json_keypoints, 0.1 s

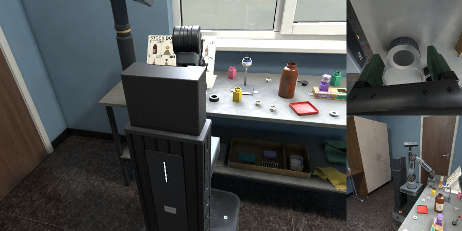R 351 48 37, 0 -1 -100, 99 17 0, 76. Base. Camera -761 -269 682, 78 32 -54, 34 -94 -7
{"arm": {"points": [351.2, 48.5, 157.0, 303.7, 39.7, 37.1, 398.6, 56.0, 37.0]}, "base": [0.0, 0.0, 0.000]}

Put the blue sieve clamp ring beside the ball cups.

{"arm": {"points": [352.3, 47.7, 197.0, 312.6, 40.9, 77.0, 391.9, 53.1, 76.9]}}
